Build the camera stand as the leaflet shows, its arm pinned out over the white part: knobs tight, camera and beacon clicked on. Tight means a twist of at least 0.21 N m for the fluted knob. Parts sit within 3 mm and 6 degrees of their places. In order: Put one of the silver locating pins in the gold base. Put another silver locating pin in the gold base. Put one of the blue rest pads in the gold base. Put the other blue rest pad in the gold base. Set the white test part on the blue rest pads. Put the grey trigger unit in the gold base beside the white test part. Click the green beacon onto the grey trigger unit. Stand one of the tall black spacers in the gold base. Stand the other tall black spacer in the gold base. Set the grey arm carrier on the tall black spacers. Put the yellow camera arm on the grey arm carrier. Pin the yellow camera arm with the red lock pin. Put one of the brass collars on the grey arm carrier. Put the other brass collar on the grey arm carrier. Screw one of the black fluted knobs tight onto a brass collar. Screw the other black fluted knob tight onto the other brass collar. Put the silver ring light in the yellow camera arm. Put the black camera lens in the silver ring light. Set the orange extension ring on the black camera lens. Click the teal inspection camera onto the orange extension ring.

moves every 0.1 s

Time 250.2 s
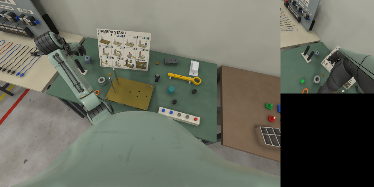C561 R409638380500600500494500600115t519487648i527625649m505626650r484626645e457637300

hold
hold
Ri501500500m501500500r500488501
Ri502500500m502500500r500451492
Ri503500500m502500500r502430465
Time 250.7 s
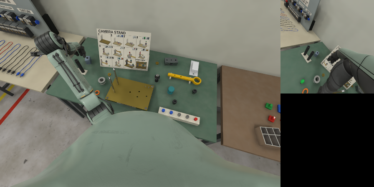C561 R409638380500600500494500600115t519487648i529625649m507626650r483590642e457637300

Rm502500500r503442438
Rr503474446
hold
Rr500500492
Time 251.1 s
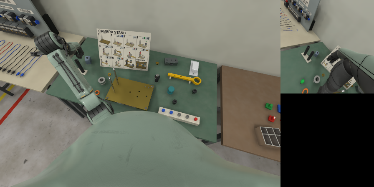C561 R409638380500600500494500600115t519487647i530625649m508626650r486548581e457637300

Ri500499500
R506500498t500504501i500494501m500496500
R516500494t500507501i500491501m500493500
R529504490t500509501i500489500m500490500
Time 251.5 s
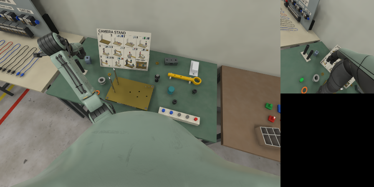C561 R414638378500600500493500600107t520493649i530617650m508620650r486548580e459638299

R541510486t500510500i500490500m500490500
R548514484t500510500i500490500m500489500
R549516483t500511500i500490500m500489500
R549517483t500510500i500489500m500489500
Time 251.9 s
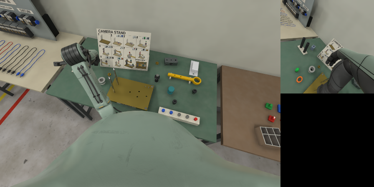C561 R434644371499600501494499600080t520506649i530603650m508606650r486548580e471648291

R548518483t500511500i500490500m500490500
R548518484t500511500i500490500m500490500
R549518483t500510500i500495500m500489500
R549518483t500509500i500495500m500495500
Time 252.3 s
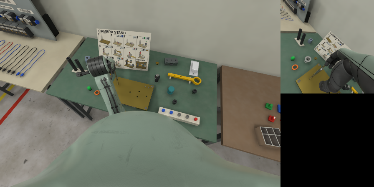C561 R456652364499600500493500600055t520519649i530593650m508593650r487548580e484656280

R548518483t500502500i500496500m500495500
R548517484t500503500m500497500
R548517484t500503499i500498499r500500499
R548518483t501517497i500492498m500492498r500500497
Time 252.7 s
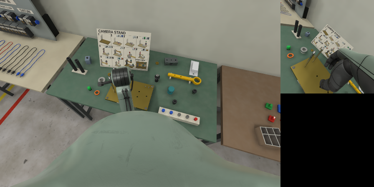C561 R477660356499600500493500600045t520524648i530588649m508589650r486548580e495661266

R548518483t500501500i501500500m500499500r500501500
R548517483r500500501
R548517483i500504501
R548517483
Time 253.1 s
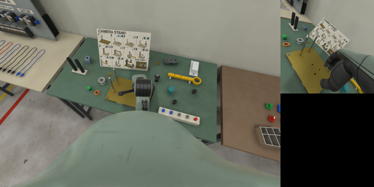C561 R498668349499600500493500600045t520524649i531588650m508588650r487548580e500662252

R548517483m500501500
R549517483
R549517483
R548517483
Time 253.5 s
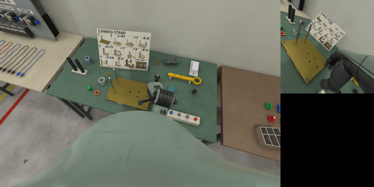C561 R520675341499600501493499600046t520524649i530588650m508589650r487548580e498662244

R548517484
R548517484
R548517484
R549517483
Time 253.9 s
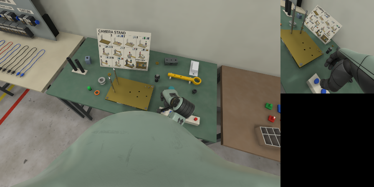C561 R541682334499600501494499600046t520524649i530588650m508589650r487548580e498662245

R548517483
R547518484
R546518485
R537516488
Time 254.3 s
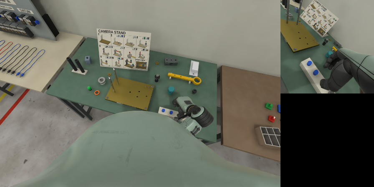C561 R562690327499600501494499600046t520524649i530588650m508589650r487548580e503662249

R524513492
R512508496
R504503499
hold
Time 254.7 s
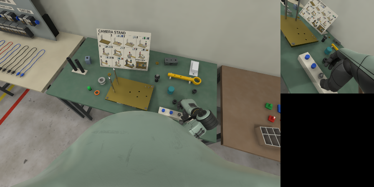C561 R567693325500600500494500600046t520524649i530588650m508589650r487548580e505662250

hold
hold
hold
hold
R500507501500499500500t500502500i500498500m500498500
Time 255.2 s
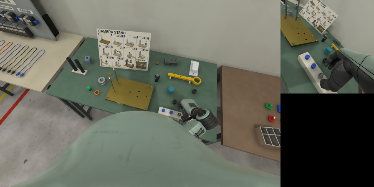C561 R567693325500600500494500600046t520524649i530588650m508589650r487548580e505662250

R500514502t500505500i500495500m500495500
R500520502
R500522502t500504500i500495500m500495500
R500519501t500504500i500495500m500495500
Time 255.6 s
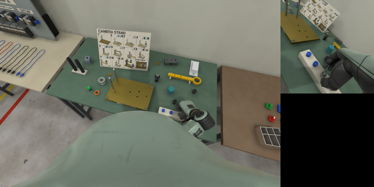C561 R567701326500600500493500600036t520528649i530583650m508584650r487548580e504662250

R500513500500500499500i500495500m500495500
R500506500t500504500i500495500m500495500
R500502500t500504500i500495500m500495500
Rt500504500i500495500m500495500
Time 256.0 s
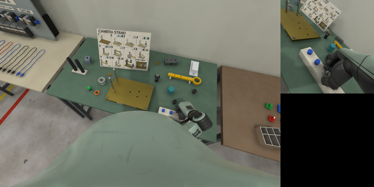C561 R567705326500600500493500600025t520533649i531577650m508577650r487548580e503662249

Rt499504500i500495500m500495500
Rt499504500i500495500m500495500
Rt500505500i500495500m500495500
Rt500501500i500494500m500495500
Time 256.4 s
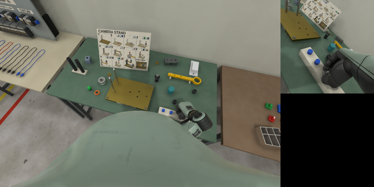C561 R567705326500600500493500600016t520536649i531571650m508571650r487548580e503662249

Rt500503499i500499499m500499499
Rt500508498i499497499m500498499r500500499
Rt501514496i499496498m500496497r500500496
Rt501516496i499494498m500494498
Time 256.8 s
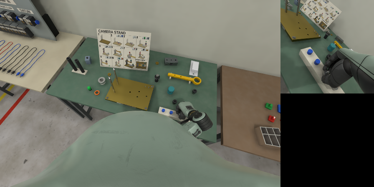C561 R567705326500600500493500600014t520537649i531570650m508570650r487548578e503662249

Ri499493497m500494497r500500496
Ri499492497m500493497r500500497
Rr500500497
R500499500m499493497r500501497
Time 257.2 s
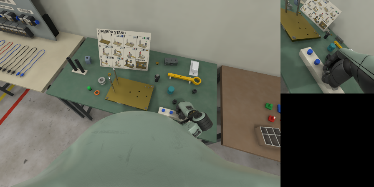C561 R567705326500600500493500600013t520538649i531570650m509570650r487548574e503662249

R500491500
R498482502i498493498r500501497
R489477510
R479476518r500501497
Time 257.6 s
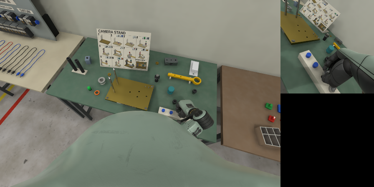C561 R565698328501600500493500600013t520538649i531570650m508570650r486549570e504662250

R469481525
R463488530
R459493531t502514496r500502499
R458496529
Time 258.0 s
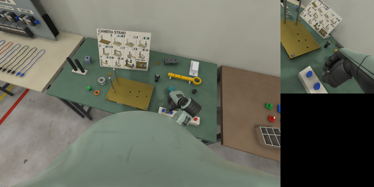C561 R549692340501600499493501600012t520538649i531570650m508570650r486551568e502662250

R457499527
R456502526
R455505524
R454508522
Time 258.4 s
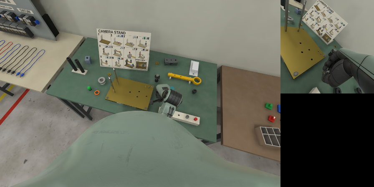C561 R530693352501600499493501600012t520538649i531570650m508570650r486552567e501662249

R454509521501501501500
R454509521
R454509521
R454509521
